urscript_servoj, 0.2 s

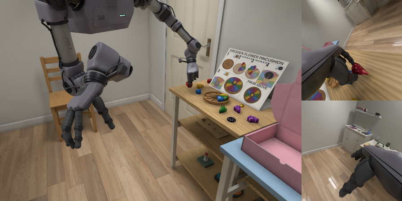R joints -11 -8 130 -51 -93 81, 340 -370 254, 34 -12 -93, -6 -99 10, 96, tips 15 -12 123, 26 105 124, 5 106 125, -16 106 122, -40 102 103. L joints -41 72 80 139 -46 -125, 225 549 61, 19 0 -98, -39 92 -7, 14, tips 15 -26 124, 22 -66 125, 5 -45 63, -12 -43 56, -28 -40 51. Torso joints 741. Base. Camera 706 -634 566, -51 73 -45, 83 56 -1
servoj([-0.1905, -0.1394, 2.2650, -0.8821, -1.6288, 1.4164]) # right
rq_move(0) # right
set_thumb([0.015, -0.012, 0.123]) # right
set_index([0.026, 0.105, 0.124]) # right
set_middle([0.005, 0.106, 0.125]) # right
set_ring([-0.016, 0.106, 0.122]) # right
set_little([-0.040, 0.102, 0.103]) # right
servoj([-0.7073, 1.2498, 1.4049, 2.4262, -0.8054, -2.1831]) # left
rq_move(217) # left
set_thumb([0.015, -0.026, 0.124]) # left
set_index([0.022, -0.066, 0.125]) # left
set_middle([0.005, -0.045, 0.063]) # left
set_ring([-0.012, -0.043, 0.056]) # left
set_little([-0.028, -0.040, 0.051]) # left
set_torso([0.741])
set_base([0.000, 0.000, 0.0000])

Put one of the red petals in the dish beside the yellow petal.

servoj([-0.7253, 1.3008, 1.5050, 2.3201, -0.6539, -1.8802]) # left
rq_move(255) # left
set_thumb([0.017, -0.036, 0.122]) # left
set_index([0.021, -0.057, 0.123]) # left
set_ring([-0.012, -0.043, 0.055]) # left
set_base([0.000, 0.000, -0.0004])
